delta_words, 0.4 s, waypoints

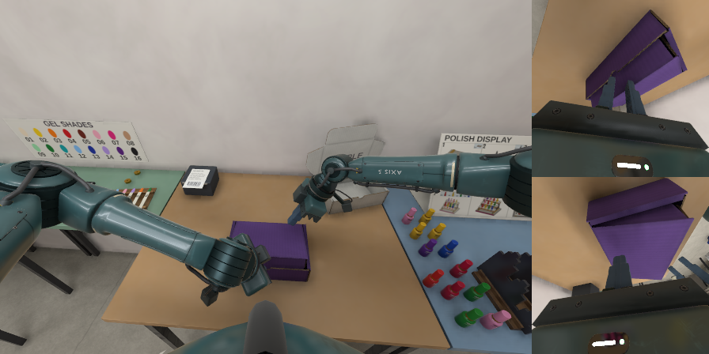R 77 482 379, -44 90 -2, -5 -5 -100, 0. L -18 497 256, 20 88 43, -47 -30 83, 20. Base. Head 0 40. Camera 1433, 0 64 77, 100 0 0

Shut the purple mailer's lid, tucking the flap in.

R left 25 down 10 near 60 tipnear 1 ccw 1 tipright 17 L left 60 up 20 away 40 tipnear 9 ccw 23 tipright 21 open 1 B500500500
